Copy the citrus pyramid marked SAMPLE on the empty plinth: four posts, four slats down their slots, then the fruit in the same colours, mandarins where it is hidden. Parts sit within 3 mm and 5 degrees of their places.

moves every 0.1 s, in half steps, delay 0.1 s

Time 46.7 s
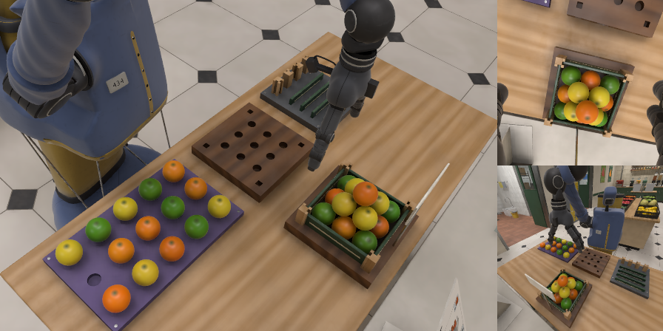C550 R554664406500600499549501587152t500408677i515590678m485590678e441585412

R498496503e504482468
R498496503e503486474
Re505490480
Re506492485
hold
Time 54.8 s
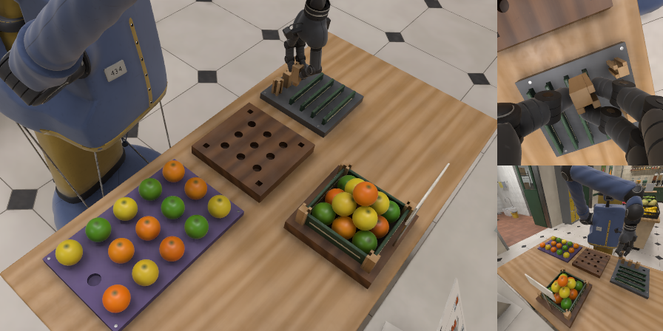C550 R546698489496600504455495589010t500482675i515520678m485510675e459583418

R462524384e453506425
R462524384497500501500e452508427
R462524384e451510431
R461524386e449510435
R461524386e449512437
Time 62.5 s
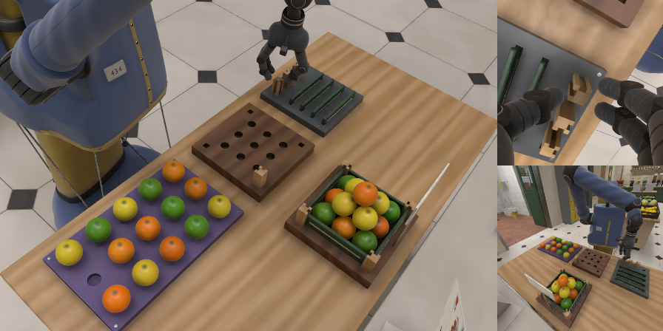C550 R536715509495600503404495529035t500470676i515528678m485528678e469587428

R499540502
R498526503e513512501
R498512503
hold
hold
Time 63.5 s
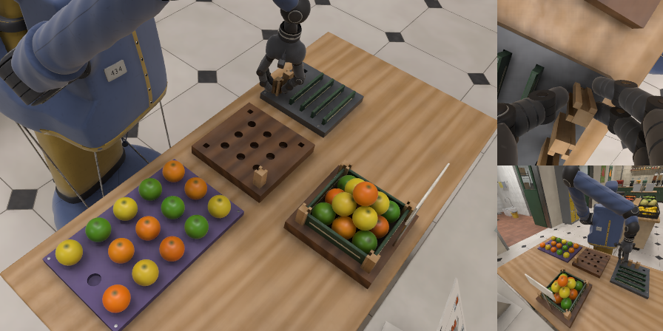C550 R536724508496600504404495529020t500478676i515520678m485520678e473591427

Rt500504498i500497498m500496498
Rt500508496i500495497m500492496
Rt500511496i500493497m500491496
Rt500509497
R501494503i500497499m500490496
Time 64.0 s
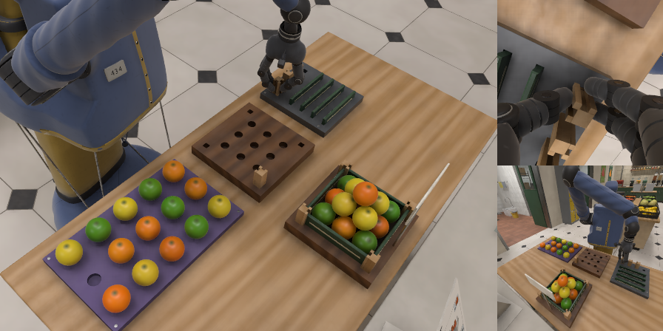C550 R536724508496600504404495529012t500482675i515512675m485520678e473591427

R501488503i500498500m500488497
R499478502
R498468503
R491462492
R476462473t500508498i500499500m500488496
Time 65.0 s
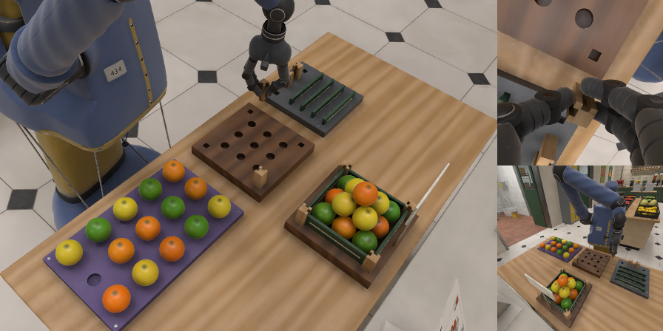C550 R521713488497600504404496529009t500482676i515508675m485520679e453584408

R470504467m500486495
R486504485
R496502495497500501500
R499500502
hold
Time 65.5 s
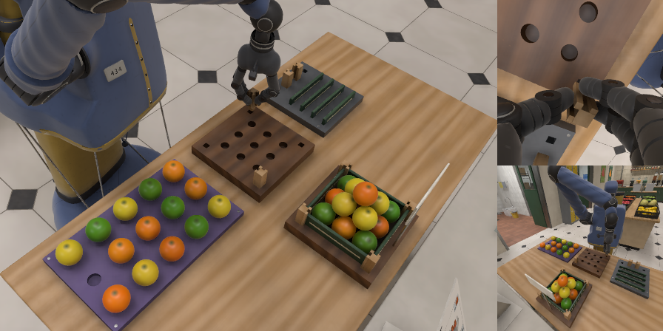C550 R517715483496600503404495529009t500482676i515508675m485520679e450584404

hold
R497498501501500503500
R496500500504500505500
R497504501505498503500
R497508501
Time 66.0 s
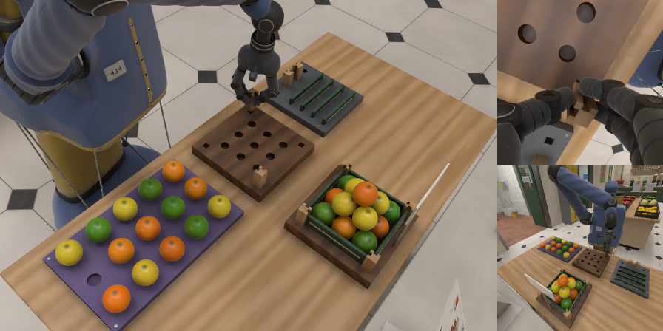C550 R516715483494600505404493528009t500482676i515508675m485520679e450585403

R498510503
R500508504
R501508503
R499510502
R499510502
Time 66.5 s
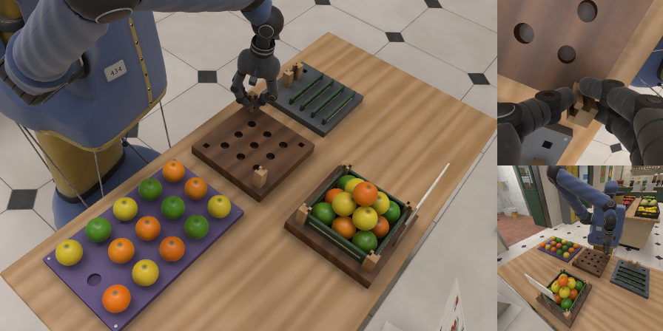C550 R516718483494600506404493528009t500482676i515508675m485520679e452587401

R499510502
R498510503
R498510503
R499506502
R499502502
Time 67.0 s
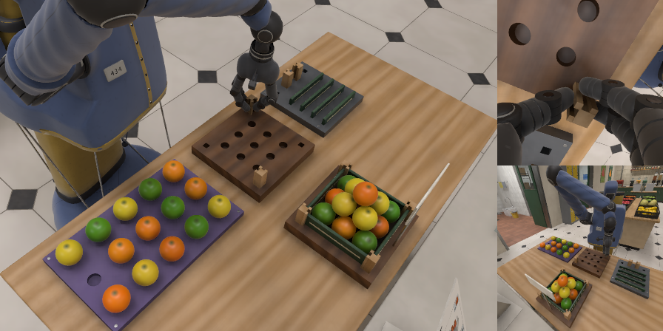C550 R516721483494600506404493528009t500482676i515508675m485520679e453588401

hold
Rt500508497m500485494
hold
Rt500504499m500492498
R501498503t500501500m500500501
R501494503t500498500i500502500m500502500
R499492502t500497500i500503500m500503500e495494504
R499482502t500496499i500505500m500503499e488490505
R498466503t500492500i500513501m500507499
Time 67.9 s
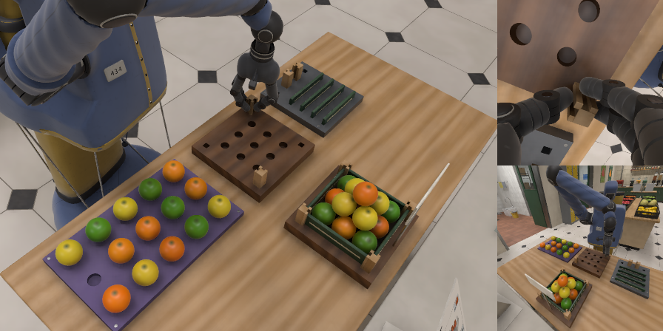C550 R516720483494600506404493528014t500480676i515510675m485523679e452587401

R506456510t500492500i500515502
R517450523i500513502m500504499
R535460547i500508502
R558478576497502501500t500498501i500505501e552494575
R576496598e571502598
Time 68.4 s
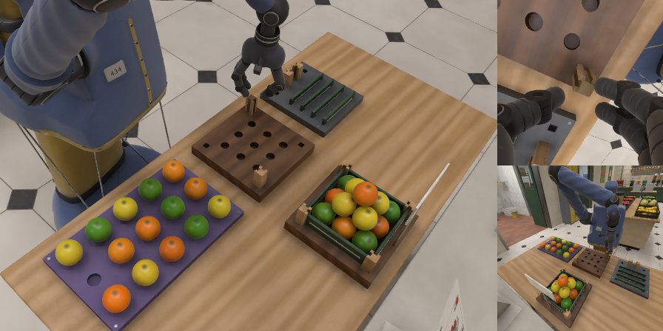C550 R520710488494600506404493528033t500472676i515525677m485528678e452584406

R581508605497500498500e580512602
R576514598497500496500e574518592
R565514585e562520581
R547510563
R530506540499500497500
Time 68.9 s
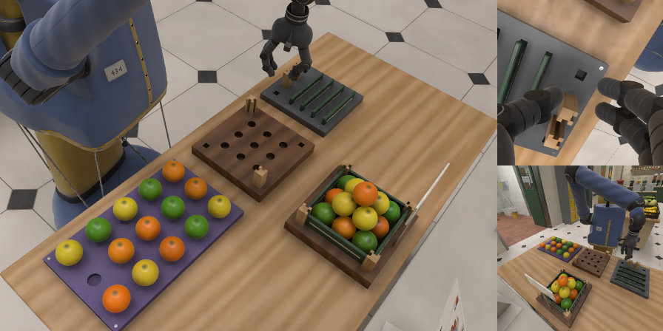C550 R540712512494600503404493529036t500470677i515528678m485528678e470586432

R516502520
R506498510
hold
hold
hold
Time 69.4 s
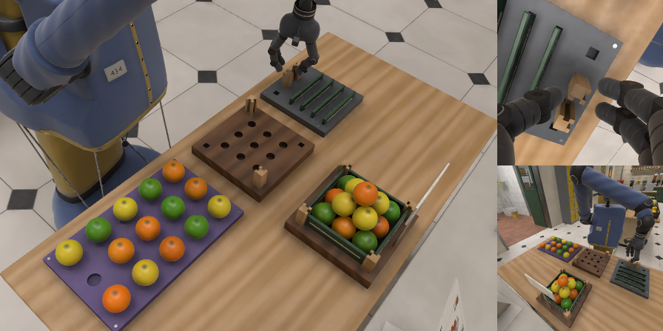C550 R545713518495600503404494529036t500470677i515528678m485528678e474588438

R499508502
R499520502
R499536502501502498500
R501544503
R500538500
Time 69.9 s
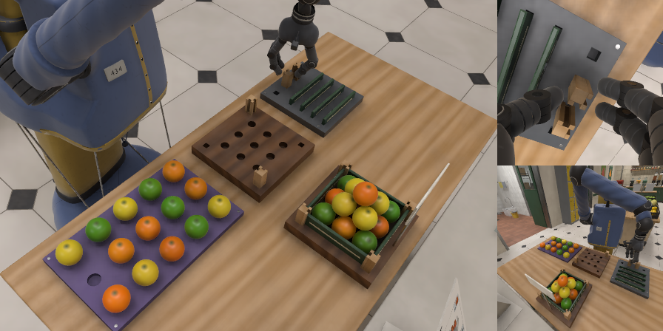C550 R545719518496600503405495529036t500470677i515528678m485528678e478592437

R499526502
R498512503
hold
R499498502
hold
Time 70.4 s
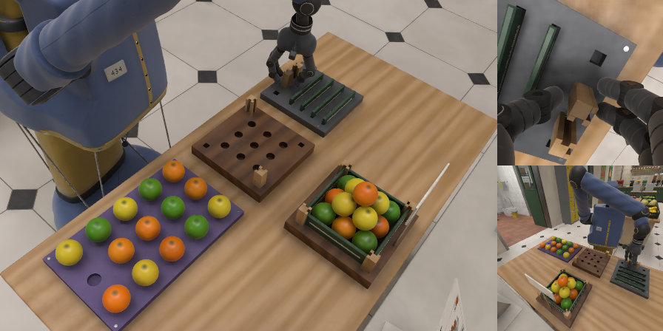C550 R545724518496600503405495529036t500470677i515528678m485528678e480593436

Rt500505499i500496500m500496500
Rt500513499i500489500m500488500
Rt500513500i500489500
Rt500501500i500499500m500499500
Rt500502499i500498499m500498499
Rt500506496i500496498m500494497
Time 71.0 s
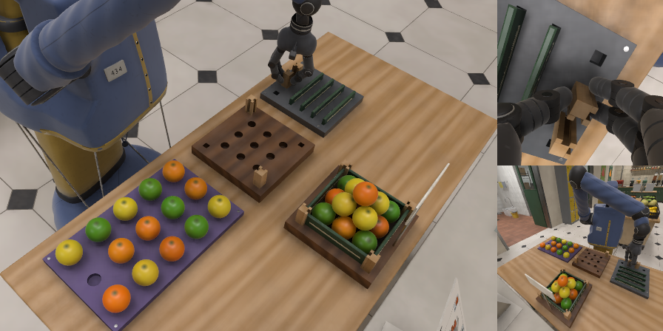C550 R545724518496600503405495529020t500479676i515520678m485521678e480593436

R499498502t500513496i500490497m500489497
R499492502
R499484502t500509497e491490504
R499472502m500488496
R497462501m500486496
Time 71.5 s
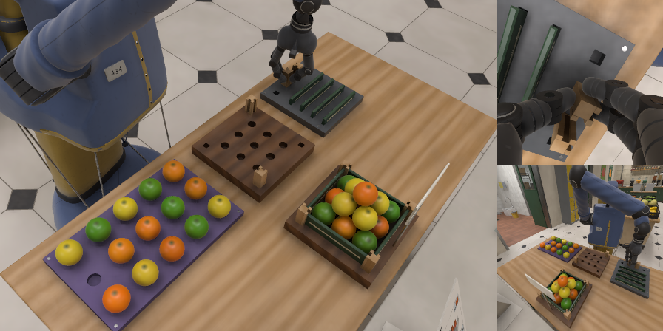C550 R545722518496600503405495529010t500484675i515511675m485522678e479592437

R493448496500502500500i500499500
R486438488500506500500
R468432463500518500500
R445436439500532500500e438472431
R430448421500546500500e431480406
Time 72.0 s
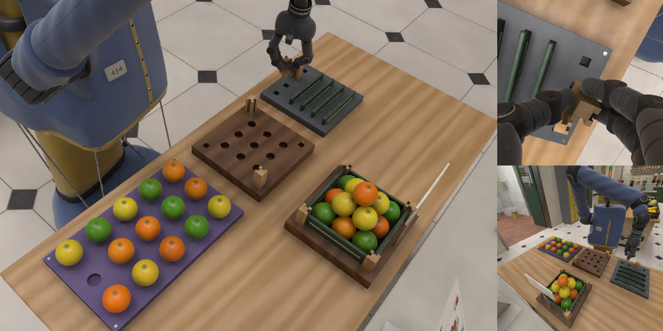C550 R538706510497600504409496542010t500483675i515510675m485521679e466584427

R423462413499556502500e432492397
R421476412501562503500e435504395
R423486413500564504500e435510399
R424490418498564503500e435514408
R428494420498566503500e432516413
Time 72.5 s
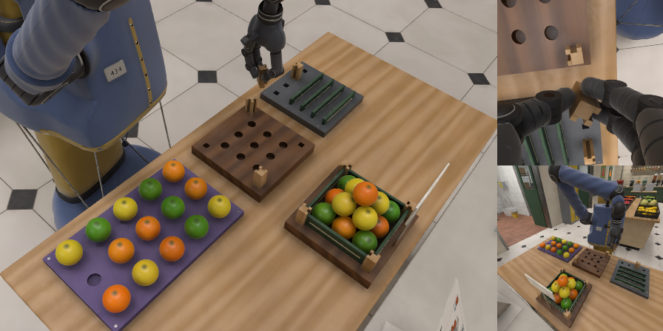C550 R518699487500600505445496583010t500483675i515510675m485521679e447585400

R428496420499566502500e428516416
R426498419499566502500e424518418
R424504416498564503500e419522420
R423510413498562503500e415526422
R424522416499558502500e417532423
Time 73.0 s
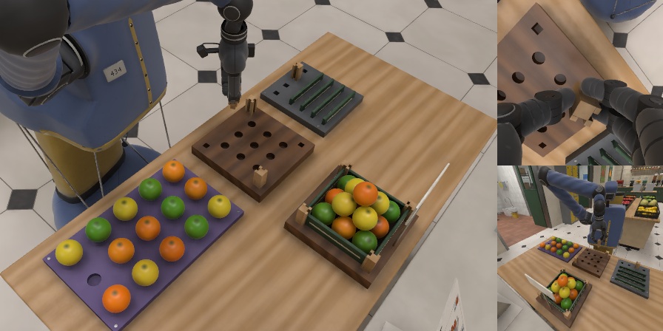C550 R498700464503600505502495600010t500483675i515510675m485521679e424590378

R430536421499550502500e427538429
R447550440498534503500e455540445
R466556463498520503500e484536463
R484546484e503524479
R495528497497502501500
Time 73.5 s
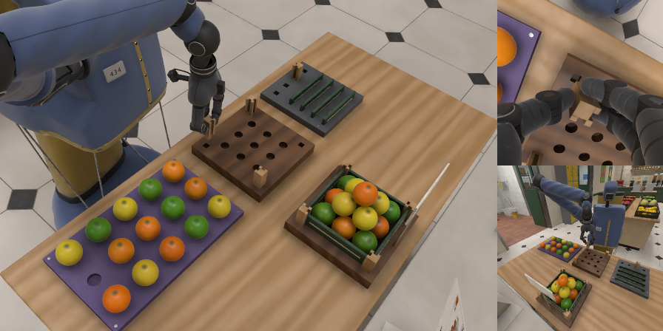C550 R486711450503600504529495596010t500483675i515510675m485521679e414598366

R499512502
hold
hold
Rt500507498m500486495
hold
hold
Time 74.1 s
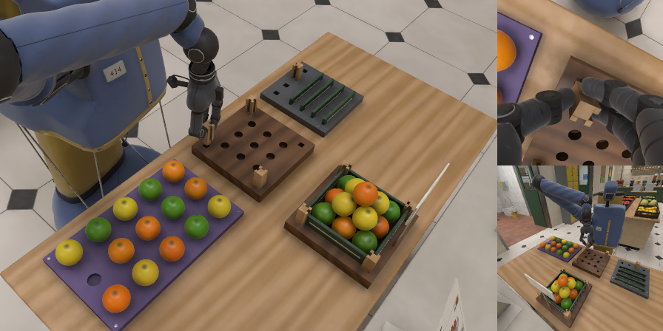C550 R486714450503600503530496595010t500483676i515510675m485521678e416599365

hold
hold
hold
R498498503503498499500
R496500500505494498500
R494504499505492498500
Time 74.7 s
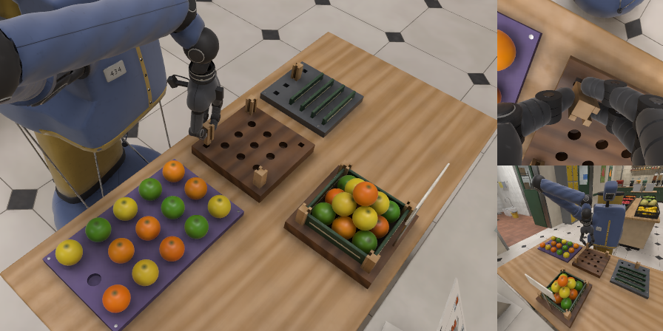C550 R485714450503600504528495596010t500483676i515510675m485520678e414601363

R497506501
R500506504
R500508504
R499508502
R499508502
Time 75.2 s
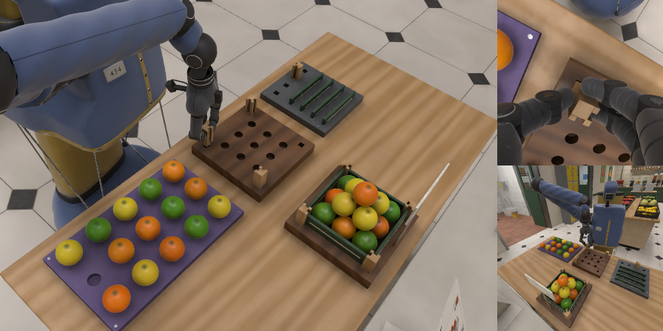C550 R485717450503600506525493596010t500483676i515510675m485520678e415603362

R499508502
R499508502
R501506503
R500506504
R498508503
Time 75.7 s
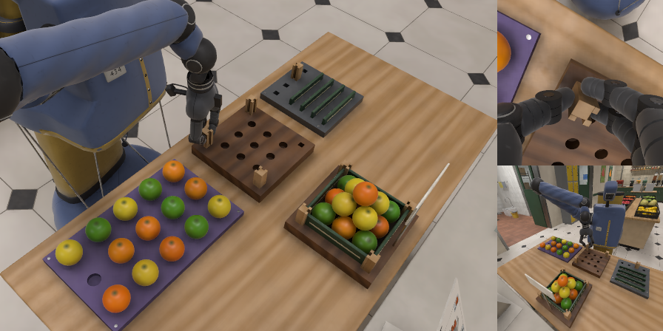C550 R485719450503600506526493596010t500483676i515510675m485520678e416604361

R499508502
R499504502
hold
R499500502
R501500503
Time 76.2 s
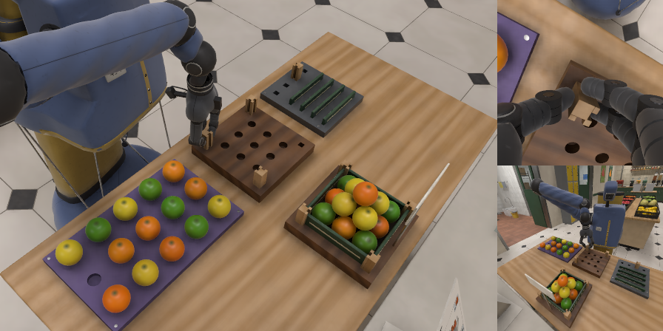C550 R485721450504600506525493596010t500483676i515510675m485520678e417605361

hold
Rt500504499m500493498
R499498502t500501500m500500501
R499494502t500498500i500502500m500502500
R499490502t500497500i500503500m500503500
R499480502t500496499i500505500m500503499e483494497
R498468503t500492500i500511501m500507499e475486500
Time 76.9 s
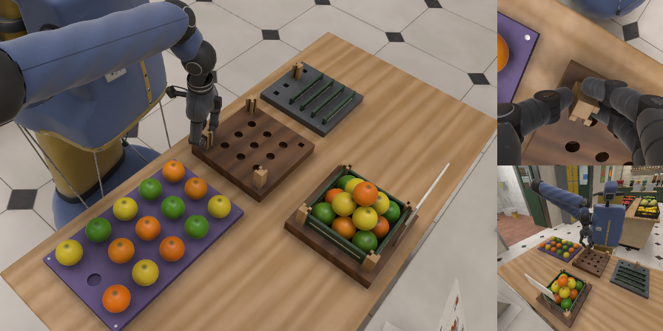C550 R485720450504600506526493596015t500480676i515512675m485523679e416604361

R502454508500498500500t500492500i500513502m500505499e476484505
R510446515t500493501i500511503e484480512
R529448535500494500500i500507502m500501500e515474527
R551458563499488502500i500504501e556466548
R571474586501482503500e588468563
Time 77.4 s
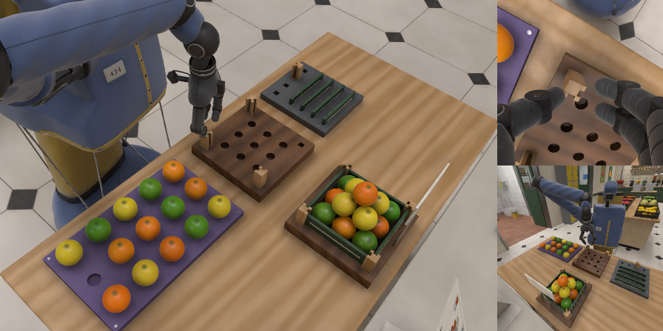C550 R489708455504600507522493597033t500471677i515526678m485528678e419596369

R579488595499478502500e602476571
R581498596500476500500i500501500e605486575
R581506596500474500500e604492579
R581508596500472500500e602494583
R580510598500470500500e598498587
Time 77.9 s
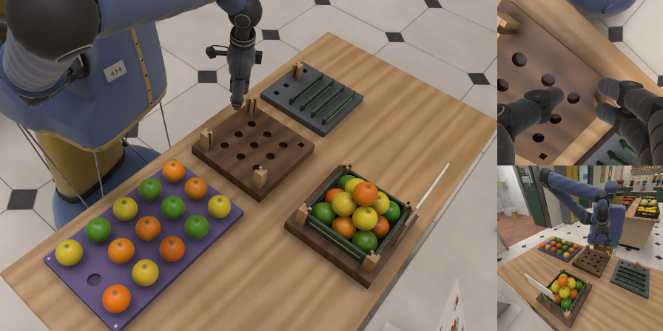C550 R508706477500600506504494600035t500471677i515528678m485528678e442591387

R582510599500470500500e590502592
R582512599501470498500e584504595
R581510596501470498500e578504599
R581510596499472497500e573506603
R581510596499474497500e568512607
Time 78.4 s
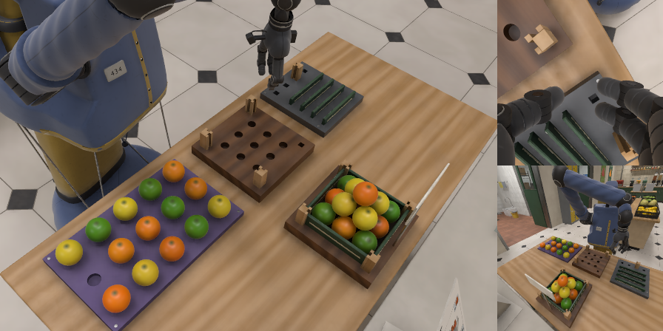C550 R530709502496600505476494597035t500471677i515528678m485528678e466590414

R579510595498476499500e560514610
R573510587501480498500e551514600
R562508574501484498500
R546504553499488497500
R529502535
